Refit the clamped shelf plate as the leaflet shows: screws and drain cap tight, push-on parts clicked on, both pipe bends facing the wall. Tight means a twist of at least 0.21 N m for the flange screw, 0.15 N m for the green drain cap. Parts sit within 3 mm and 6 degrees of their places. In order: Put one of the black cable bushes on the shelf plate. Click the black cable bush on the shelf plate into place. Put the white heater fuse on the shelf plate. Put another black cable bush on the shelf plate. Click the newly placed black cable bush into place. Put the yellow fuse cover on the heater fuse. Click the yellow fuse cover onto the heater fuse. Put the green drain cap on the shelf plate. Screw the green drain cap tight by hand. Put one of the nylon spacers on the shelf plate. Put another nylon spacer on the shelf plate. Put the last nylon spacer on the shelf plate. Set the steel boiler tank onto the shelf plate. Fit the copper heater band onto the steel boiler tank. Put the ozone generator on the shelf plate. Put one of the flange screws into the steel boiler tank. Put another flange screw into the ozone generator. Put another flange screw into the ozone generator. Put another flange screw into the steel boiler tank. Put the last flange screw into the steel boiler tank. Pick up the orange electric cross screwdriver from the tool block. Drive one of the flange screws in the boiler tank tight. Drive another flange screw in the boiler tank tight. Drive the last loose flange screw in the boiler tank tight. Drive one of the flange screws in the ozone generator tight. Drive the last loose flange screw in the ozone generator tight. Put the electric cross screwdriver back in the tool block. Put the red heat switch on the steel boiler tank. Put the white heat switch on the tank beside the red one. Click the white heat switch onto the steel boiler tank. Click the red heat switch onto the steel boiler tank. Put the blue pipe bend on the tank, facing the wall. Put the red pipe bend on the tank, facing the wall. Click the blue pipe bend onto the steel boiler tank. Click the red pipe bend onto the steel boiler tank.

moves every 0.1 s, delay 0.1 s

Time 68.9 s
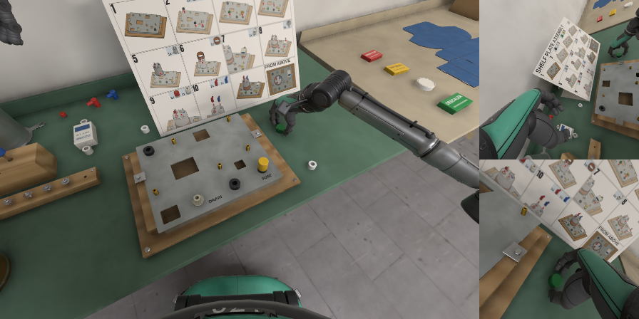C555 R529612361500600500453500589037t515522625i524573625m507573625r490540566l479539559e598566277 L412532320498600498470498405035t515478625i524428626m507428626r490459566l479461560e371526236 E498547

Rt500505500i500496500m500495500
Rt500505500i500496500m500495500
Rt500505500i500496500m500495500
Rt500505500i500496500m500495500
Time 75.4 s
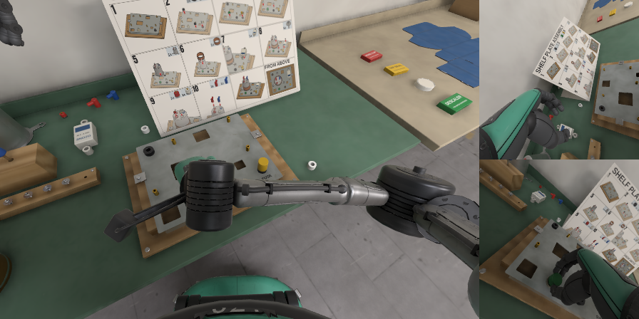C555 R476597295499600500456500590021t514529625i524565625m507565625r490543556l478542551e567577286 L412532320498600498470498405035t515478625i524428626m507428626r490459566l479461560e371526236 E498547

R500499501500473500500t500500499i500503500m500503500
R500500501500459500500t500499499i500503500m500503500
R500500501500450500500t500495499i500504500m500504500r500498502l500499502
R500499501499445501500t500495500r500499504l500499503
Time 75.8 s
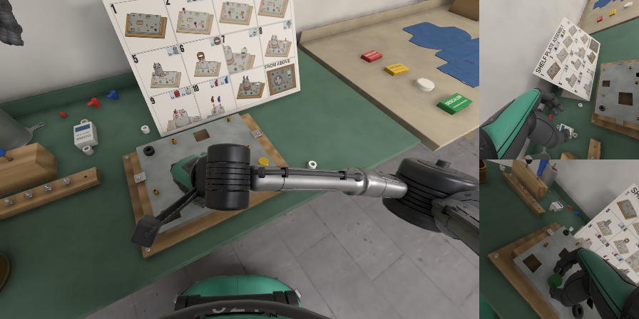C555 R475597295501600500427500568027t515526624i524568625m507568625r490543556l478542551e575572287 L412532320498600498470498405035t515478625i524428626m507428626r490459566l479461560e371526236 E498547

R500498501499442501500r500498507l501498506
R499498501499442501500t500499500l500499504
R499499501499443501500r500500503l500500503
R499499500499442501500r500500502l500500502
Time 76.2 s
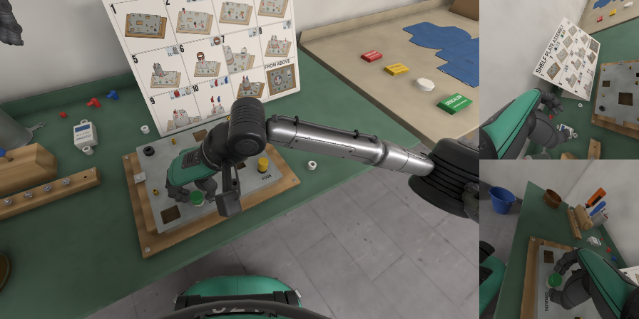C555 R475597295501600501400501493034t515522624i524571625m507571625r490541562l478540556e580564290 L412532320498600498470498405035t515478625i524428626m507428626r490459566l479461560e371526236 E498547

R499499500499442501500r500500502
R499499499499442500500
R499499499499442500500r500500502l501500501
R499499499499442500500t500502500i499499500m500497500r500499502l501499501e450483512
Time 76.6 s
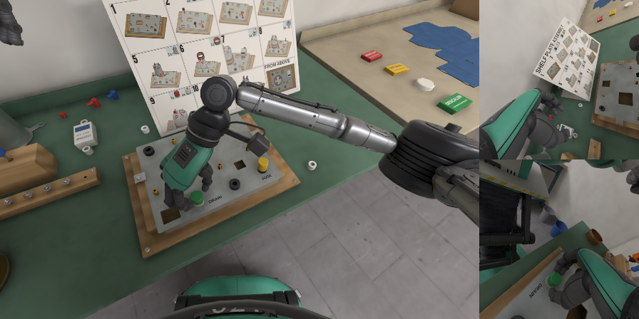C555 R475597296500600501438501421034t515522624i524571625m507571625r490541565l478540558e566561296 L412532320498600498470498405035t515478625i524428626m507428626r490459566l479461560e371526236 E498547

R499499499500443500500t500504500i499496500m500495500r500499501l501499501e453467514
R500499500500447499500e458455513
R501500501500468499500t500504500m500495500
R501500501500494500500t500503500i500497500m500495500e495487503
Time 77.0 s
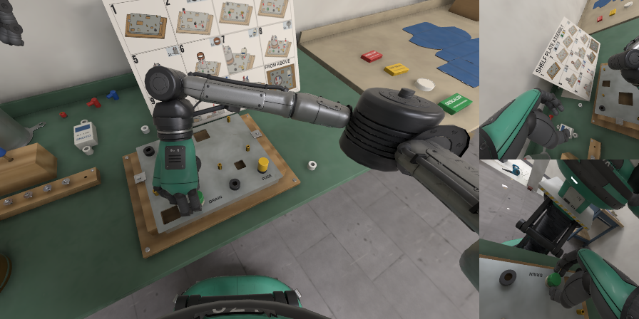C555 R475597295500600500515500401027t515525624i523568625m507567625r490540566l479539559e547549302 L412532320498600498470497405035t515478625i524428626m507428626r490459566l479461560e371526236 E498547

R501501500500522500500t500503500i500501500m500498500
R501500501501542500500t500503501m500501500
R501500501500552500500t500499500i500501500m500499499
R501500501500554500500t501506498i500496499m499494498r500500499l500500499
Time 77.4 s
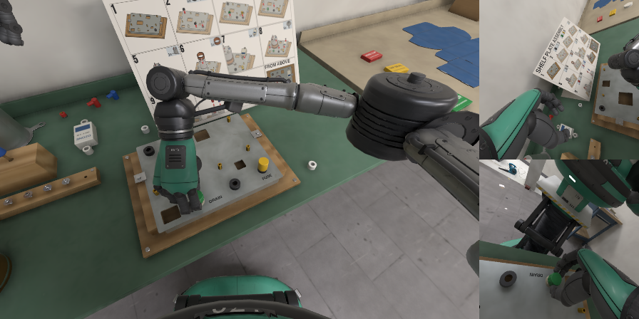C555 R475598296500600500494500400023t514528624i523568625m507565626r490540566l479539559e552547302 L412532320498600498470498405035t515478625i524428626m507428626r490459566l479461560e371526236 E498547

R501500500500554500500t502514496i499492499m499490497r500500497l500500498
R500499500501554501500t502519494i499490498m499489496l501500497
R501499500501555501500r500500497
R501499500500554501500i499491498r500500497l501501497
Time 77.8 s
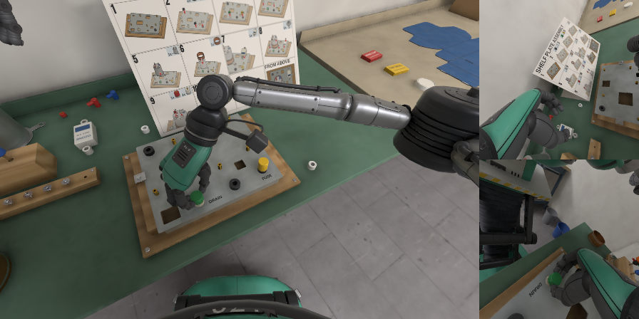C555 R475598296501600501426501433019t514530624i523566625m506562625r490540564l479539557e572550299 L412532320498600498470498405035t515478625i524428626m507428626r490459566l479461560e371526236 E498547

R500499500500552501500r500500497e526488493
R500499499501550501500r500500497l500500498
R500499499501549501500t504518494m500492497r500500497l500500498
R500499499500550501500
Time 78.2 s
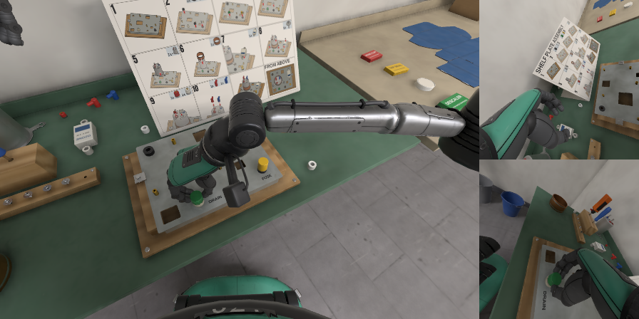C555 R475598296501600500400501502018t514530624i524565625m506561625r490540560l479540554e583547296 L412532320498600498470498405035t515478625i524428626m507428626r490459566l479461560e371526236 E498547

R499499499500552500500
R499499499501553500500r500501498l500501499
R498499499501553500500e458519508
R498498500501553500500t504517495i499493498m500493498
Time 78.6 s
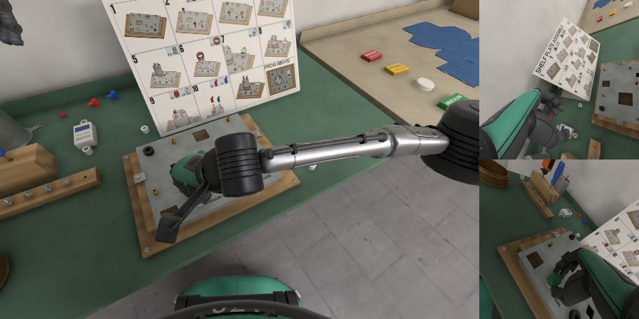C555 R475598295500600499427500569018t514530624i524565625m506561625r490540558l479540553e577553296 L412532320498600498470497405035t515478625i524428626m507428626r490459566l479461560e370526236 E498547

R499498500501540499500t502508498i499497499m500497499r500500501
R499498500501521499500t501500500i500501500m500501500r500499501l500499501
R499499500500504499500t501500500i500502500
R499499500500492499500t501500499i500503500m500502499
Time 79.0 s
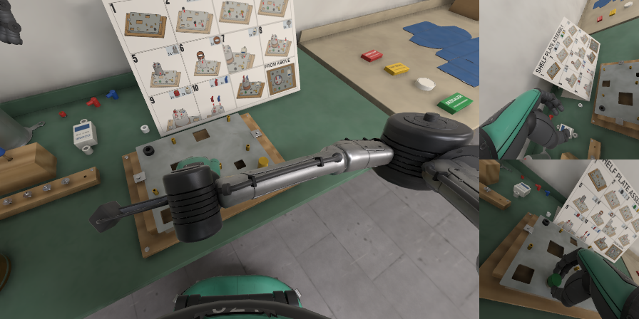C555 R476597295499600500475499597020t513528624i523564625m506561625r491540558l479540552e563559298 L412532320498600498470498405035t515478625i524428626m507428626r490459566l479461560e371526236 E498547

R499499500499478499500t501499499i500503500m500502499e520489500
R499500500499465499500t501498500i500504500m500504500
R500500501499455500500t502496500i500504500m500509500r500500502l501500502
R501500500499449500500t502496500m500507500r499501505e540480494
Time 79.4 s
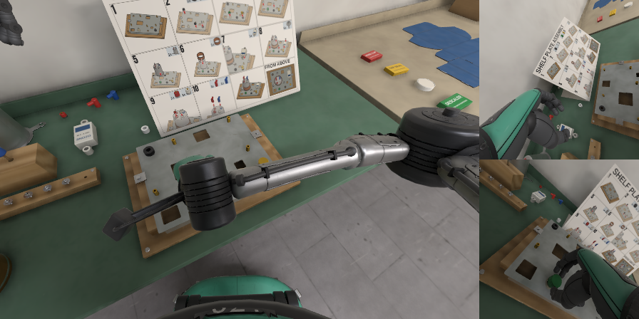C555 R475597295500600500448500586027t513525624i523568625m506565625r491540558l478540553e570556298 L412532320498600498470498405035t515478625i524428626m507428626r490459566l479461560e371526236 E498547

R501500500499447500500m500504500l500500504
R501500500499446500500t500500501r500499503e520475499
R500499501499448501500r500500502l500500503e508476503
R499498502499451502500r500500502
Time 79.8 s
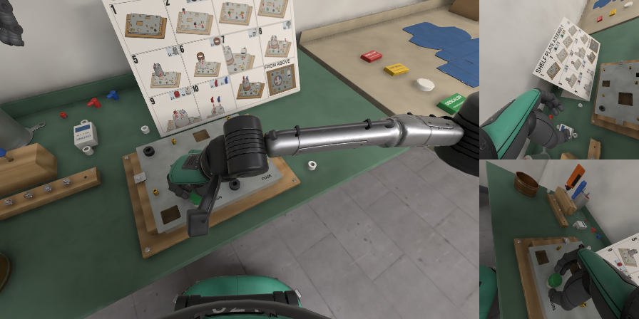C555 R475598295502600500404502526035t515521624i523571625m506571625r490540563l478539557e582547296 L412532320498600498470498405035t515478625i524428626m507428626r490459566l479461560e371526236 E498547

R499499501499452501500r500500502l500500502
R499499500499451500500r500500502
R499500499499449500500l501500501
R499500499499447500500
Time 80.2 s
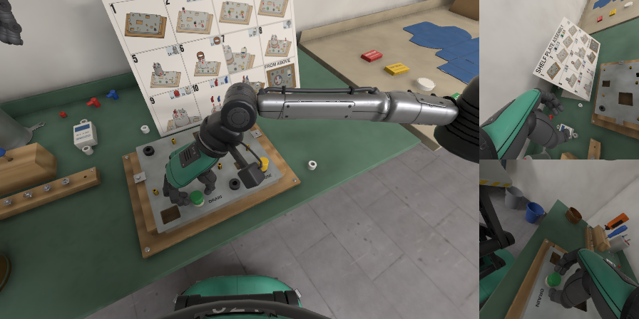C555 R475597296501600501410501457034t515522625i523571625m506571625r490540566l478539559e578544299 L412532320498600498470498405035t515478625i524428626m507428626r490459566l479461560e371526236 E498547

R499499499499446500500e455502509
R500500499499446500500
R500500500500446500500t500506500i500497501m500497501
R500501499500446499500m500496501e450493503
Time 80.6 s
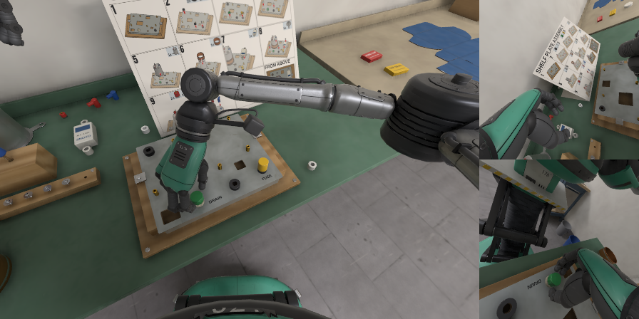C555 R475598296500600500465500406034t515522625i523571625m506571625r490540566l479539560e560547302 L412532320498600498470498405035t515478625i524428626m507428626r490459566l479461560e371526236 E498547

R500499499500455499500t500506499i500495500m500495500
R500499500501477499500t500506500i500493500m500494500
R501500500501503499500t500502500i500493500m500494500
R501501500501529499500t500499500i500499500m500495500
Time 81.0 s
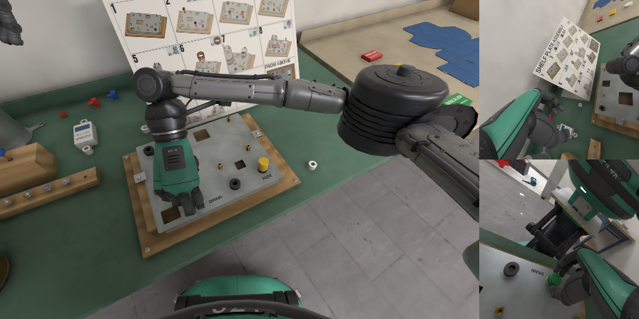C555 R475597295500600499524499403023t515528625i524566626m506566625r490540566l479539560e546544302 L412532320498600498470498405035t515478625i524428626m507428626r490459566l479461560e371526236 E498547

R501501501501546500500t500502499i500497499m500499499e540505500
R501501502501552500500t502511497i499494498m500498498r500500499l500500499
R501501502500554500500t503518495i499490497m500494497r500500497l500500497
R501500501500554501500t504523493i498487496m500490496e549499492
